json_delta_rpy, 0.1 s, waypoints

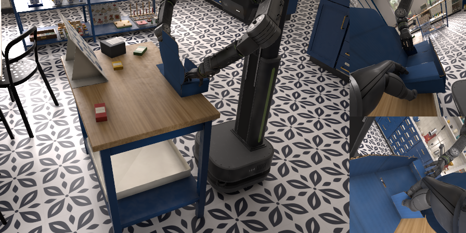R 397 -119 829, 19 12 -98, -27 96 7, 0, tips 13 37 104, 17 47 106, 4 44 105, -10 40 102, -24 41 92. L 370 122 852, -17 -21 -96, -44 89 -11, 52, tips 14 -21 105, 17 -80 105, 4 -91 103, -10 -95 100, -24 -91 84. Base. Camera 1031 1338 1651, -33 -74 -59, -91 41 0

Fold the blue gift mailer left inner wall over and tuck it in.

{"right": {"position": {"x": -0.1, "y": 0.1, "z": -1.0}, "rotation": {"roll": -0.3, "pitch": 0.6, "yaw": -0.1}, "thumb": {"thumb_x": -2.7, "thumb_y": 32.1, "thumb_z": -21.0}, "index": {"index_x": -1.8, "index_y": -26.3, "index_z": -15.4}, "middle": {"middle_x": 0.8, "middle_y": -7.8, "middle_z": -4.6}, "ring": {"ring_x": 0.8, "ring_y": -6.6, "ring_z": -3.5}, "little": {"little_x": 0.2, "little_y": 0.7, "little_z": 0.0}}, "left": {"position": {"x": 4.5, "y": 0.2, "z": -2.0}, "rotation": {"roll": 1.5, "pitch": -6.2, "yaw": -4.4}, "grip": 0.40, "thumb": {"thumb_x": -0.5, "thumb_y": 6.9, "thumb_z": -1.0}, "index": {"index_x": 0.0, "index_y": 6.0, "index_z": 1.3}, "middle": {"middle_x": -1.0, "middle_y": 13.0, "middle_z": 2.8}, "ring": {"ring_x": -0.5, "ring_y": 11.5, "ring_z": 2.8}, "little": {"little_x": 0.1, "little_y": 6.7, "little_z": 3.9}}, "base": {"forward": -0.2, "left": 0.6, "turn_left": 0.0}}
